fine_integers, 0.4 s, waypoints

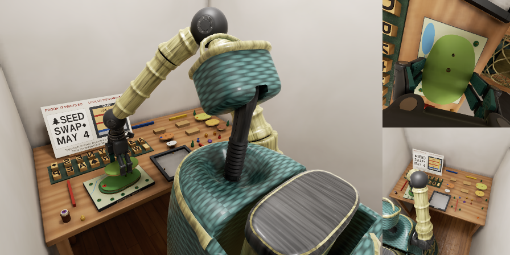R 562 120 104, 0 0 -100, -100 -7 0, 93. Base. Camera -219 348 740, 69 -54 -49, -59 -80 5
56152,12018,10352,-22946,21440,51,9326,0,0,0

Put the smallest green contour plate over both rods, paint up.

56148,11992,9613,-22969,21405,47,7998,23,1,2
